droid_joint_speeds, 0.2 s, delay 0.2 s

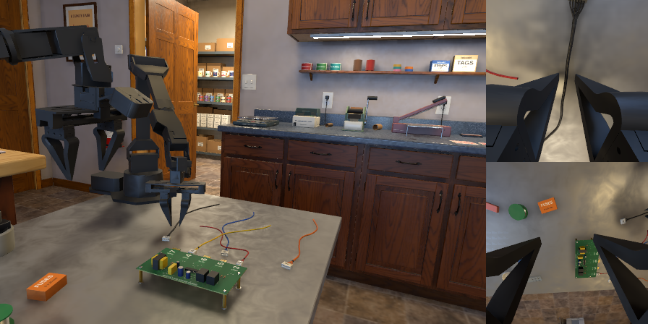R joints 62 34 42 5 103 66, 283 -12 211, -7 4 -100, 6 100 4, 66. L joints 39 2 133 4 41 144, 289 276 13, 4 -8 -100, -95 -31 -1, 20. Camera 685 -440 339, -29 94 -20, 95 30 4

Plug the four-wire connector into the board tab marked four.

[0.00, 0.00, 0.00, 0.00, 0.00, 0.00, 0.00, -0.03, -0.35, -0.19, -0.01, 0.51, -0.02, 0.33]
